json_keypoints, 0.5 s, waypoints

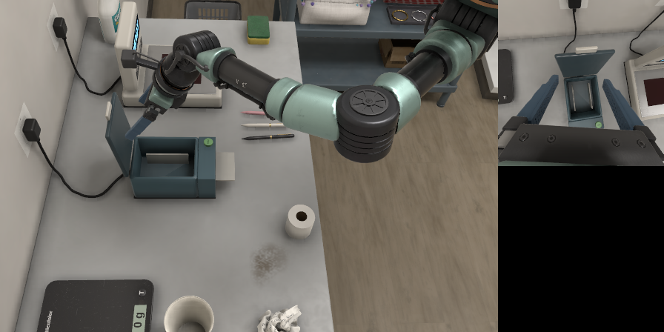R 456 -402 249, 26 -46 -85, -83 -55 4, 80. Camera 792 158 1008, -44 -35 -83, -68 73 5
{"arm": {"points": [425.0, -346.9, 351.4, 497.6, -374.7, 247.3, 414.3, -429.4, 251.6]}}

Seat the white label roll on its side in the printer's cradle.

{"arm": {"points": [400.9, -144.5, 266.0, 443.3, -230.2, 178.1, 344.1, -231.4, 187.9]}}
